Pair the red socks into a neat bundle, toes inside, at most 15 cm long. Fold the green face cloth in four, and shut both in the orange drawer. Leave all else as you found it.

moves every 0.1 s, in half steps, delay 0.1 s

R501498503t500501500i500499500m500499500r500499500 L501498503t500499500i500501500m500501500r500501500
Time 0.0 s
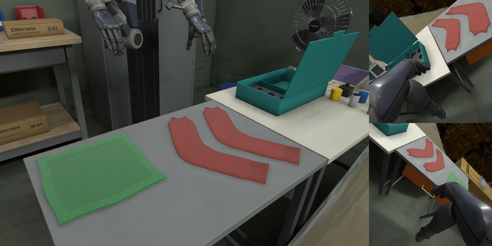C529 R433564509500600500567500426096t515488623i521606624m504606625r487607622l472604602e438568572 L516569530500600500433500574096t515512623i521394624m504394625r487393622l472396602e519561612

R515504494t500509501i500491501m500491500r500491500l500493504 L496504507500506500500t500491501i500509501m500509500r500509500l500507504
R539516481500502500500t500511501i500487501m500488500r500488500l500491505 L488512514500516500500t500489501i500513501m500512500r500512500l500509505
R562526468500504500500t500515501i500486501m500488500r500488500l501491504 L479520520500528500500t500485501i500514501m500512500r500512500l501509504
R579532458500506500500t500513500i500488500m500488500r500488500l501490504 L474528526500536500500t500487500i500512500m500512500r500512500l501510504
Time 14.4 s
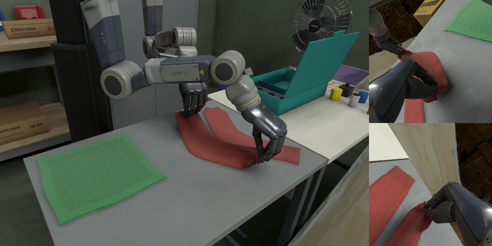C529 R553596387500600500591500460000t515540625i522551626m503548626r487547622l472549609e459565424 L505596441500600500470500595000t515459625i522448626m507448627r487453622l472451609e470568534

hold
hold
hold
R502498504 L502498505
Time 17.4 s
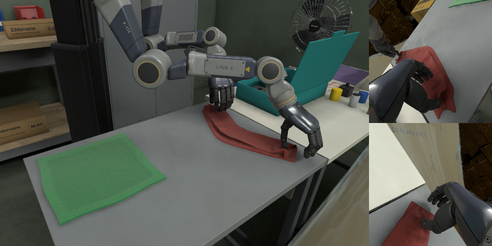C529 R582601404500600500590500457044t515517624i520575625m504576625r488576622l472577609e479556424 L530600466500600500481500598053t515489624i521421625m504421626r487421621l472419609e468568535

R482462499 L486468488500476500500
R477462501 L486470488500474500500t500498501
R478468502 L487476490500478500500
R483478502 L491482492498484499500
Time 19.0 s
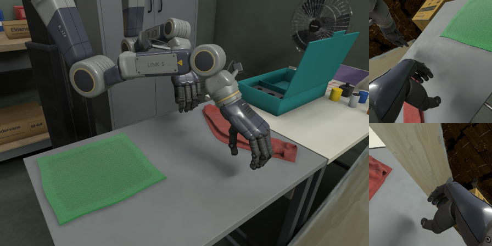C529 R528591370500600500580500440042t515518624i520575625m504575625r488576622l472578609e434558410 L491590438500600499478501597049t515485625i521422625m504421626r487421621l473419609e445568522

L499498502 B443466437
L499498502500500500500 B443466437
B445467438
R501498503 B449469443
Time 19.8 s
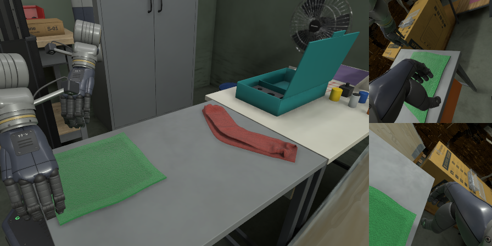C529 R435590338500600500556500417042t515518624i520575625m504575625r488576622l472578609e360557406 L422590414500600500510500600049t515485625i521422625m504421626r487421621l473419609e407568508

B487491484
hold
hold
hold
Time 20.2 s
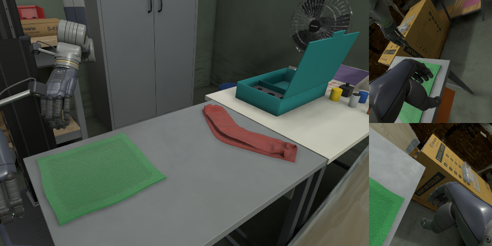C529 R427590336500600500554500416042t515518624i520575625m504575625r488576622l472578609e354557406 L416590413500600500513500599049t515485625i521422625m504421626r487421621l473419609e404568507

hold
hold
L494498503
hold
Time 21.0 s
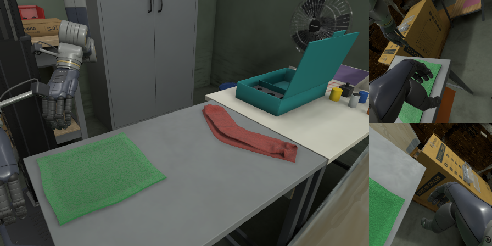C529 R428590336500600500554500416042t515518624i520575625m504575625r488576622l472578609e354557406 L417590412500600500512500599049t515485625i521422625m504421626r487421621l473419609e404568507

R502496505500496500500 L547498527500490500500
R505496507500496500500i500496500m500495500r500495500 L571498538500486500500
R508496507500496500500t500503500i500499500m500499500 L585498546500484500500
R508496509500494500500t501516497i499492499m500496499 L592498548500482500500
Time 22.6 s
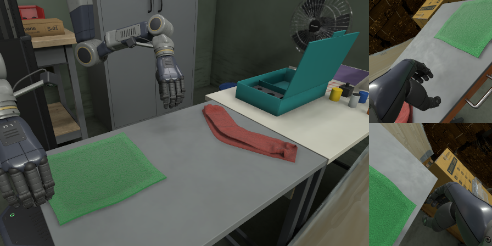C529 R436588343500600500571500429030t515524624i521569625m504569625r488570622l472572609e356556405 L489590449500600499468500595049t515485625i521422625m504421626r487421621l473419609e415567498

R508496509500492500500 L595504535501498498500
R507496508500492500500 L596506534
R505496507500494500500 L595506531500498500500
R504494505500496500500 L596506529
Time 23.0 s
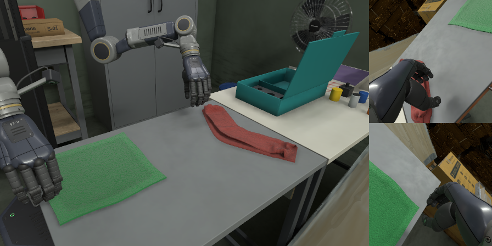C529 R438587345500600500575500434030t515524624i521569625m504569625r488570622l472572609e356556405 L513592457499600500466500594049t515485625i521422625m504421626r487421621l473419609e435560493

R504496505500496500500 L592504529501498498500
R502496505500496500500 L572502523
R500498504 L548502516
R499498502 L523500508
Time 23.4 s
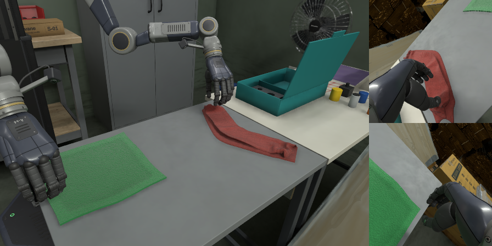C529 R439587346500600500577500436030t515524624i521569625m504569625r488570622l472572609e357556405 L530593462499600500465500594049t515485625i521422625m504421626r487421621l473419609e449551493

hold
hold
hold
hold
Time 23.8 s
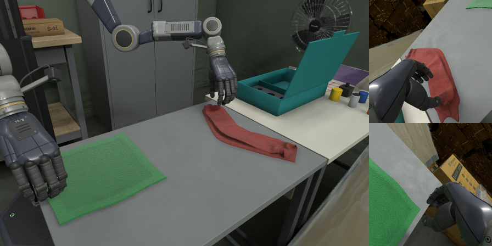C529 R439587346500600500577500436030t515524624i521569625m504569625r488570622l472572609e357555405 L531593462500600500465500594049t515485625i521422625m504421626r487421621l473419609e449551493

R497498501
hold
R496498500 L495498497
hold
R496498500
hold
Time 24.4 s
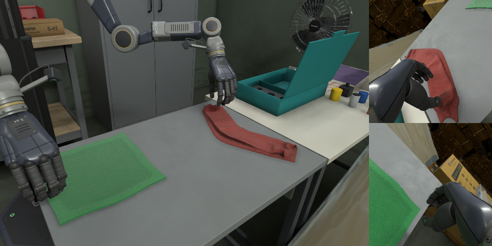C529 R439587346500600500577500436030t515524624i521569625m504569625r488570622l472572609e357555405 L530593462500600500465500594049t515485625i521422625m504421626r487421621l473419609e449551493

hold
L498520508
L497542514
L497546514
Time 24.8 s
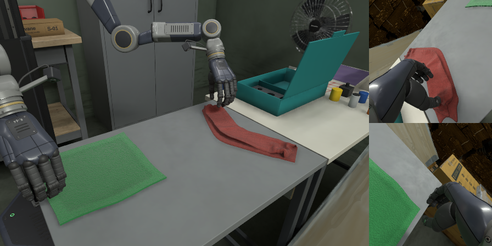C529 R439587346500600500577500436030t515524624i521569625m504569625r488570622l472572609e357555405 L530598463500600500465500594049t515485625i521422625m504421626r487421621l473419609e449552494

L497540510
L496534507
L496530502
L497516501
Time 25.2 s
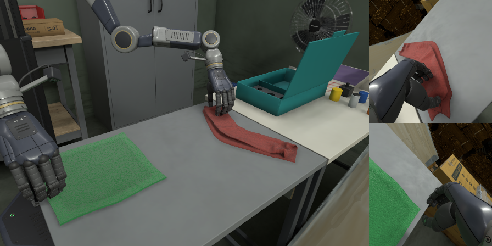C529 R439586346500600500577500436030t515524624i521569625m504569625r488570622l472572609e357555405 L530605465500600500465500594049t516485625i521422625m504421626r487421621l473419609e448552495

hold
Lt499499500
L497508501t499499499m500501499
Lt499496500i500504500m500505500r500504500l500505500
Lt499495500i500505500m500505500r500505500
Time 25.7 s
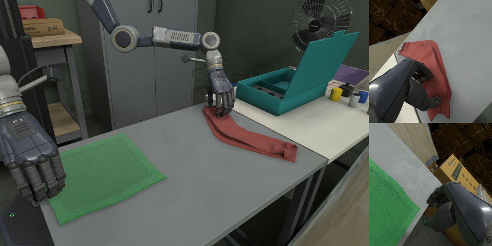C529 R439587346500600500577500436030t515524624i521569625m504569625r488570622l472572609e357555405 L531605465500600500465500594047t516485624i521423625m504422625r487422622l473420609e449552494

Li500505500m500505500r500505500l500505500
Lt500495500i500505500m500505500r500505500l500505500
Li500505500m500505500r500505500l500505500
Lt500496500i500505500m500505500r500505500l500505500
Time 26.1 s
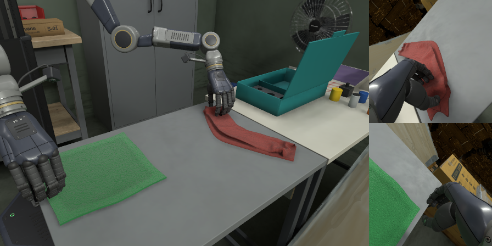C529 R439586346500600500577500436030t515524624i521569625m504569625r488570622l472572609e357555405 L531605465500600500465500594038t515482624i521429625m504429625r487429622l473427609e449552495

Lt500495500i500505500m500505500r500505500l500505500
Li500505500m500505500r500505500l500505500
Lt500495500i500505500m500505500r500505500l500505500
Lt500495500i500505500m500505500r500505500l500505500
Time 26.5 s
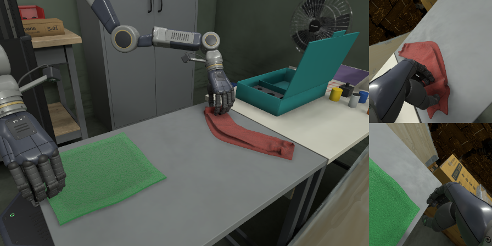C529 R439586346500600500577500436030t515524624i521569625m504569625r488570622l472572609e357555405 L531605465500600500465500594029t515479624i521435626m504434625r487435622l472434609e449552494

Lt500494500i500506500m500505500r500505500l500505500
Lt500494500i500506500m500505500r500505500l500505500
Lt500494500i500506500m500505500r500505500l500505500
Lt500494500i500506500m500505500r500505500l500505500
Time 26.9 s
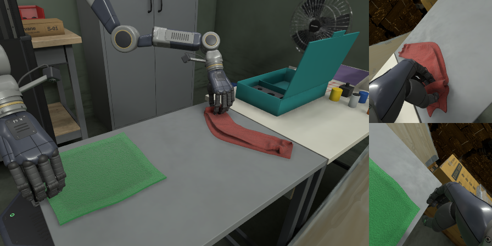C529 R439586346500600500577500436030t515524624i521569625m504569625r488570622l472572609e357555405 L531605465500600500465500594018t515474625i521442626m504440626r487441622l472440609e449552495

Lt500493500i500506500m500506500r500505500l500505500
Lt501493500i500507500m500506500r500505500l500505500
Lt501492500i500507499m500506500r500505500l500505500
Lt501498499i500508498m500506499r500505500l500505500
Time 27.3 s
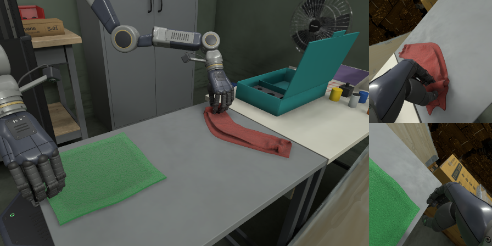C529 R439586346500600500577500436030t515524624i521569625m504569625r488570622l472572609e357555405 L531605465500600500465500594008t514470625i521447626m504446626r487447622l472446609e449552495

Li500506498m500507499r500506500l501505500
Lt501487497i499506498m500503498
Lt503470490i498513494m501506496
Lt506456480i498520490m501509494
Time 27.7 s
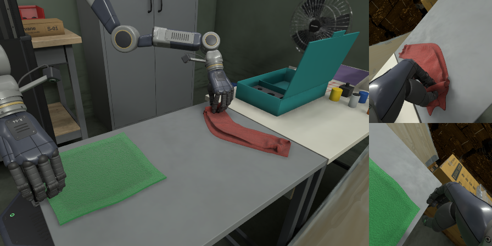C529 R439587346500600500577500436030t515524624i521569625m504569625r488570622l472572609e357555405 L531605465500600500465500594004t514468625i520450625m504449625r487453622l473451609e449552494

L494504499t507455476i499524487m501511493
L494484494
L491460488t507457476i498527486m503512494
L484442479498494499500t506459477
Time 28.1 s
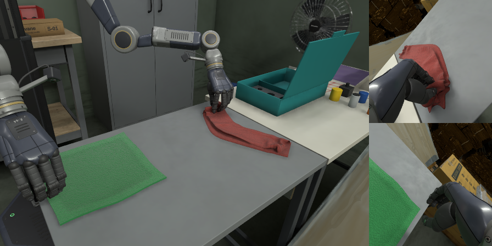C529 R439587346499600500577500436030t515524624i521569625m504569625r488570622l472572609e357555405 L530602464500600500465500594000t515463624i521448626m502450624r487453622l473451609e448552494

L476436470500488500500
L467434456500478500500t506459477
L464434450500472500500i496529485m503512494
L467446453500474500500
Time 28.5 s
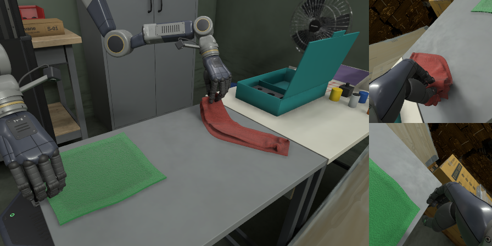C529 R439586346500600500577500436030t515524624i521569625m504569625r488570622l472572609e357555405 L525590456500600500454500589000t515462624i522447626m502450625r487453622l473451609e443555491

L475460463500480500500m502513493
L486480480
hold
hold
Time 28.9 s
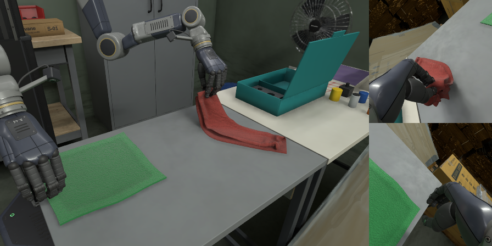C529 R439587346500600500577500436030t515524624i521569625m504569625r488570622l472572609e357555405 L521583450500600500444500583000t516462624i522447626m505450626r487453622l473451609e438557489

L499498502
hold
L499498502500498500500
L499498502
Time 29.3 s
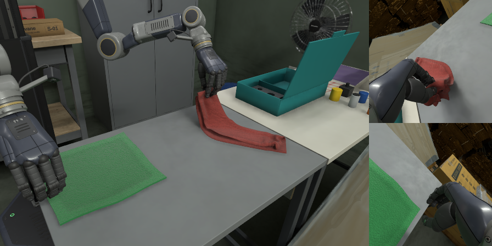C529 R439586346500600500577500436030t515524624i521569625m504569625r488570622l472572609e357555405 L521583450500600500444500583000t516462624i522447626m504450626r487453622l473451609e438557489

L499498502500500500500
hold
L497498501
hold
L492496498500498500500
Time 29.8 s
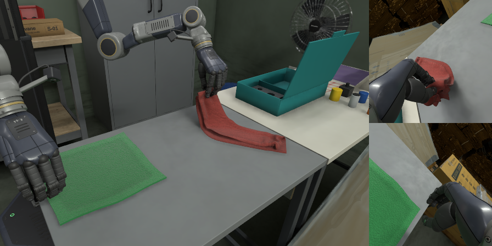C529 R439587346500600500577500436030t515524624i521569625m504569625r488570622l472572609e357555405 L521583450500600500444500583000t516462624i522447626m504450626r487453622l473451609e439557488

L473496487500488500500
L453494473500480500500
L435492461500472500500
L425492453500466500500
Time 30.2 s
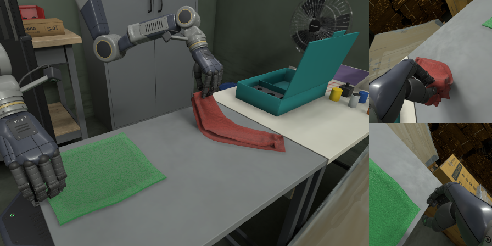C529 R439587346499600500577500436030t515524624i521569625m504569625r488570622l472572609e357555405 L517582447500600500437500578000t516462624i522447626m504450626r487453622l473451609e434559488

L421492453500464500500
L422492456500464500500
L422496458500464500500
L421498460500464500500
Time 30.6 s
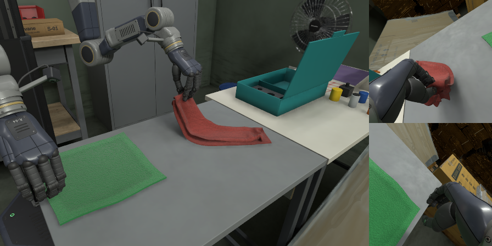C529 R439587346500600500577500436030t515524624i521569625m504569625r488570622l472572609e357555405 L498581436500600500417500556000t515462624i522447626m504449626r487453622l473451609e419565490

L418498463500464500500
L417500464499464502500
L416502466499464502500
L421502469500464500500
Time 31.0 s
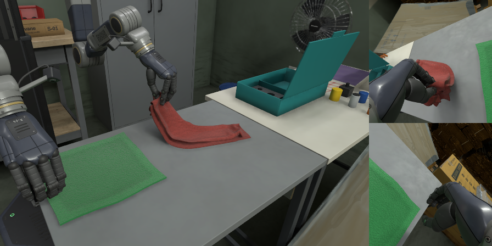C529 R439587346500600500577500436030t515524624i521569625m504569625r488570622l472572609e357555405 L481581427500600500405500532000t515462624i522447626m504449626r487453622l473451609e412566491

L437502478500470500500
L454502483499480502500
L477500492499490502500
L494498499
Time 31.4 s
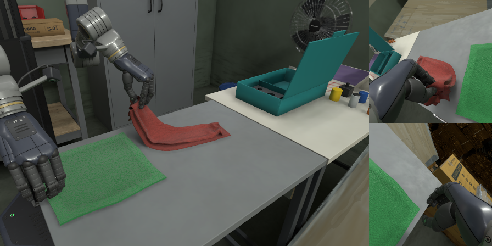C529 R439587346500600500577500436030t515524624i521569625m504569625r488570622l472572609e357555405 L469582422501600500401501514000t515462624i522447626m504449626r487453622l473451609e411566490

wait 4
L499500502
hold
hold
hold
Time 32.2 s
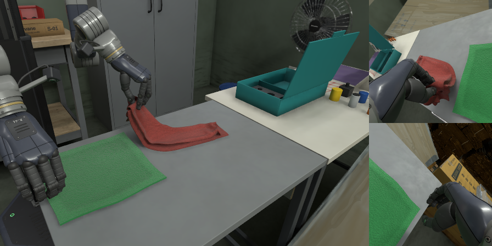C529 R439587346500600500577500436030t515524624i521569625m504569625r488570622l472572609e357555405 L469582422500600500401500514000t515462624i522447626m504449626r487453622l473451609e411566490

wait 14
L517498498500490500500
L537498491500480500500
L555498488500472500500
L565496486500468500500
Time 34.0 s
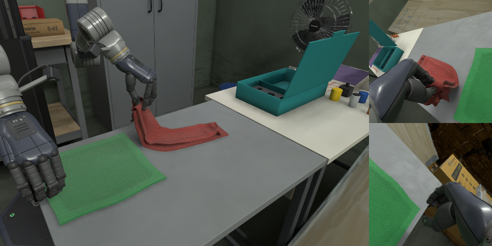C529 R439587346500600500577500436030t515524624i521569625m504569625r488570622l472572609e357555405 L476581420500600500400500501000t515462624i522447626m504449626r487453622l473451609e415564484

L567496487500466500500
L567498492500466500500
L569504500500468500500
L571514508500470500500
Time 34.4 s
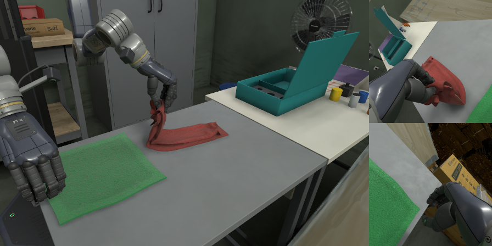C529 R439587346500600500577500436030t515524624i521569625m504569625r488570622l472572609e357555405 L491582419499600500403499476000t514462624i522448626m504449626r487453622l473451609e422558473

L576528520501474498500
L576538532499478497500
L564540534498482499500t507460477
L549540528498488499500
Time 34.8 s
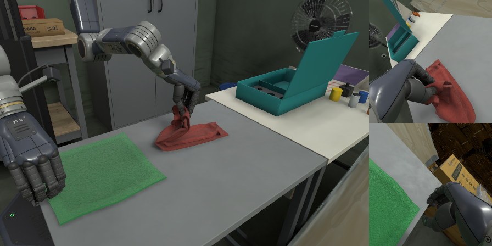C529 R439587346500600500577500436030t515524624i521569625m504569625r488570622l472572609e357556405 L507589424499600500408500460000t514461624i522448626m504449626r487453622l473451609e429554470

L535542520499492497500
L523544516
L518542513500498500500
L515538511500498500500
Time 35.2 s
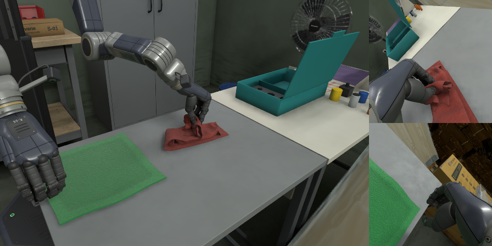C529 R439587346500600500577500436030t515524624i521569625m504569625r488570622l472572609e357556405 L513599427500600500410500456000t514461624i522448626m504449626r487453622l473451609e432553471

L508522507
hold
hold
hold
Lt507460478
